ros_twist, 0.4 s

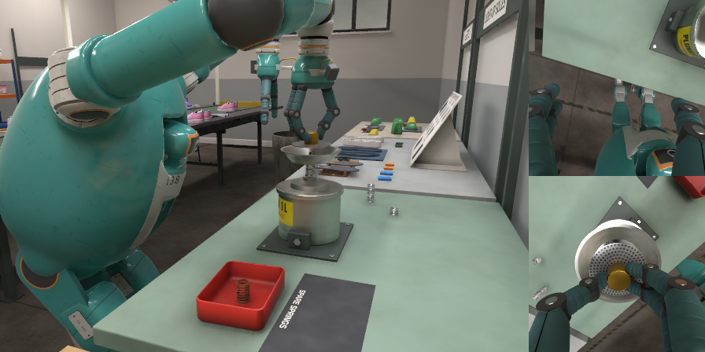R 450 -74 223, 0 0 -100, -87 -49 0, 17, tips 0 -17 144, 12 18 146, -12 16 146. L 340 135 238, -1 0 -100, 0 -100 0, 126, tips 0 75 146, 12 -74 146, -12 -74 146. Base. Camera 441 -880 333, -10 97 -24, 99 11 -1

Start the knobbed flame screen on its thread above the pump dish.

right_twist: {linear: {x: -0.001, y: 0.003, z: -0.018}, angular: {x: 0.00, y: 0.00, z: 0.02}}
right_gripper: {position: 0.002}
right_thumb: {thumb_x: 0.000, thumb_y: 0.000, thumb_z: 0.000}
right_index: {index_x: 0.000, index_y: 0.000, index_z: 0.000}
right_middle: {middle_x: 0.000, middle_y: 0.000, middle_z: 0.000}
left_twist: {linear: {x: 0.000, y: 0.000, z: 0.000}, angular: {x: 0.00, y: 0.00, z: 0.00}}
left_gripper: {position: 0.126}
left_thumb: {thumb_x: 0.000, thumb_y: 0.000, thumb_z: 0.000}
left_index: {index_x: 0.000, index_y: 0.000, index_z: 0.000}
left_middle: {middle_x: 0.000, middle_y: 0.000, middle_z: 0.000}
cmd_vel: {linear: {x: 0.000, y: 0.000}, angular: {z: 0.000}}
